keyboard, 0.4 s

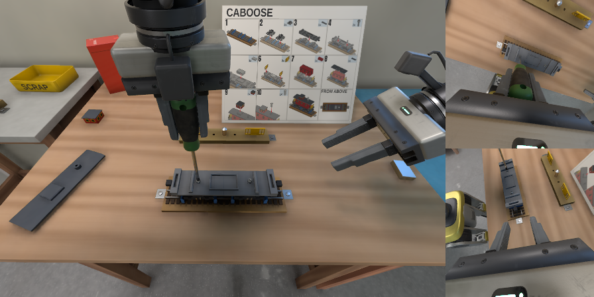R 201 256 221, -71 71 3, 5 0 100, 43. L -50 187 208, 0 100 0, 99 0 12, 32. Base. Head 0 48. Camera 388, 0 74 67, 100 0 0

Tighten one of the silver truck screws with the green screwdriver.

L> a2 e51 x10
